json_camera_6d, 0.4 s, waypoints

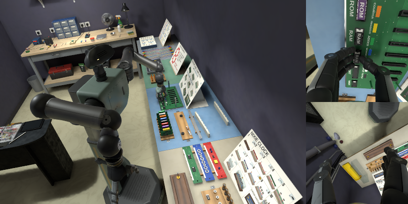R -113 325 832, 13 79 59, 34 -60 73, 126, tips 0 -75 145, 23 74 147, 0 74 147, -23 74 147. L 83 -31 1974, 12 78 61, 98 -18 4, 11, tips 0 15 145, 23 -13 147, 0 -15 147, -23 -12 146. Base. Camera 1188, -13 -79 -59
{"right": {"position": [-0.113, 0.325, 0.832], "rotation": [-0.931, -0.109, 0.348, 0.341, -0.598, 0.726], "gripper": 0.126, "thumb": [0.000, -0.075, 0.145], "index": [0.023, 0.074, 0.147], "middle": [0.000, 0.074, 0.147], "ring": [-0.023, 0.074, 0.147]}, "left": {"position": [0.083, -0.031, 1.974], "rotation": [-0.140, -0.593, 0.793, 0.983, -0.179, 0.040], "gripper": 0.011, "thumb": [0.000, 0.015, 0.145], "index": [0.023, -0.013, 0.147], "middle": [0.000, -0.015, 0.147], "ring": [-0.023, -0.012, 0.146]}, "base": [0.000, 0.000, 0.000]}

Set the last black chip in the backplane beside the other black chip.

{"right": {"position": [-0.113, 0.325, 0.832], "rotation": [-0.931, -0.108, 0.348, 0.341, -0.598, 0.725], "gripper": 0.126, "thumb": [0.000, -0.075, 0.145], "index": [0.023, 0.074, 0.147], "middle": [0.000, 0.074, 0.147], "ring": [-0.023, 0.074, 0.147]}, "left": {"position": [0.083, -0.029, 1.975], "rotation": [-0.138, -0.584, 0.800, 0.984, -0.173, 0.043], "gripper": 0.017, "thumb": [0.000, 0.019, 0.145], "index": [0.023, -0.016, 0.147], "middle": [0.000, -0.018, 0.146], "ring": [-0.023, -0.016, 0.147]}, "base": [0.000, 0.000, 0.000]}
